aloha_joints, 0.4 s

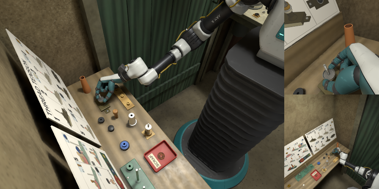R joints -3 30 83 -14 -32 117, 504 -488 51, 74 20 -64, 26 -96 0, 13, tips 15 26 124, 15 66 126, 7 44 64, -10 43 57, -22 41 52. Torso joints 442. Base. Camera 727 18 774, -41 -43 -80, -71 71 -1
[-0.051, 0.524, 1.446, -0.251, -0.561, 2.036, 0.14, 0.015, 0.026, 0.124, 0.015, 0.066, 0.126, 0.007, 0.044, 0.064, -0.010, 0.043, 0.057, -0.022, 0.041, 0.052, 0.442, 0.000, 0.000, 0.000]

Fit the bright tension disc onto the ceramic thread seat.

[-0.052, 0.524, 1.447, -0.250, -0.562, 2.035, 0.20, 0.015, 0.022, 0.124, 0.015, 0.070, 0.126, 0.007, 0.044, 0.064, -0.011, 0.042, 0.058, -0.021, 0.041, 0.053, 0.442, 0.000, 0.000, 0.000]
